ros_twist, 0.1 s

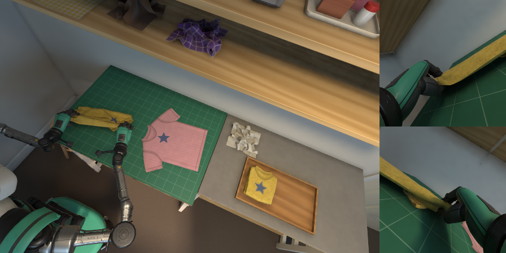R 692 -187 23, 66 27 -70, 65 25 72, 0, tips 19 46 121, 22 62 126, 4 60 125, -13 55 122, -27 57 109. L 634 91 24, 71 12 -70, -68 -14 -72, 0, tips 17 -47 121, 20 -61 126, 4 -59 125, -13 -53 122, -28 -55 109. Base. Camera 325 -625 1007, 48 9 -87, 39 -91 12

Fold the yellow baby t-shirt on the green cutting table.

right_twist: {linear: {x: 0.009, y: 0.003, z: 0.006}, angular: {x: 0.00, y: 0.00, z: 0.00}}
right_gripper: {position: 0.000}
right_thumb: {thumb_x: -0.010, thumb_y: -0.100, thumb_z: 0.040}
right_index: {index_x: 0.002, index_y: 0.059, index_z: 0.020}
right_middle: {middle_x: -0.003, middle_y: 0.037, middle_z: 0.009}
right_ring: {ring_x: 0.000, ring_y: 0.039, ring_z: 0.001}
right_little: {little_x: -0.009, little_y: 0.036, little_z: 0.000}
left_twist: {linear: {x: 0.007, y: 0.005, z: 0.008}, angular: {x: 0.00, y: 0.00, z: 0.00}}
left_gripper: {position: 0.000}
left_thumb: {thumb_x: -0.012, thumb_y: 0.103, thumb_z: 0.044}
left_index: {index_x: 0.002, index_y: -0.062, index_z: 0.021}
left_middle: {middle_x: 0.003, middle_y: -0.037, middle_z: 0.011}
left_ring: {ring_x: 0.000, ring_y: -0.037, ring_z: 0.000}
left_little: {little_x: 0.000, little_y: -0.035, little_z: 0.000}
cmd_vel: {linear: {x: 0.000, y: 0.000}, angular: {z: 0.00}}
